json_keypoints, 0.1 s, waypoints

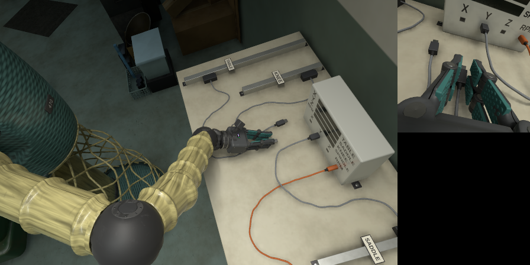R 852 -117 35, 90 2 -43, 3 -100 1, 17. Camera 733 -536 891, -12 50 -86, 97 -11 -20
{"arm": {"points": [743.6, -119.6, 86.2, 851.6, -98.6, 34.9, 852.6, -135.3, 35.2]}}

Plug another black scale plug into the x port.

{"arm": {"points": [779.9, -111.1, 119.1, 887.9, -97.2, 67.8, 888.7, -117.2, 67.9]}}
